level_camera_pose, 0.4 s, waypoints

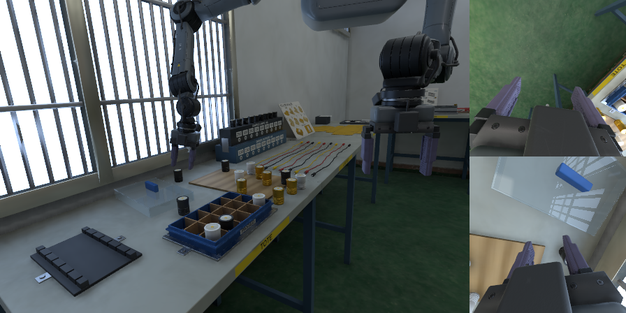R -206 238 910, -21 98 -2, -97 -20 14, 54. L 313 162 497, 0 100 0, -96 0 27, 94. Base. Camera 332, -1 24 97, 100 6 0
R448559478479598498403480514054 L578540374500600500404500527094 B500500500

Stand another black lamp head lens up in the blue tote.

R438561498499600500417500556054
